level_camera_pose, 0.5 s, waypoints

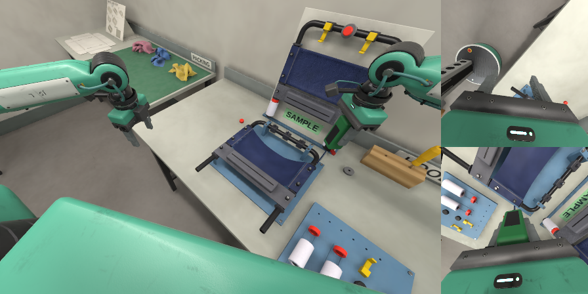R 356 367 343, 1 100 -1, 0 1 100, 42. L -258 402 381, 0 100 0, 27 0 96, 72. Base. Head 15 51. Camera 1452, 0 78 63, 100 0 0
R589592336501600499500501600042 L436600345500600500527500596072 B500500500 E500500

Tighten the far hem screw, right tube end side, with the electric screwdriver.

R588593336500600499499501600032 L436601345
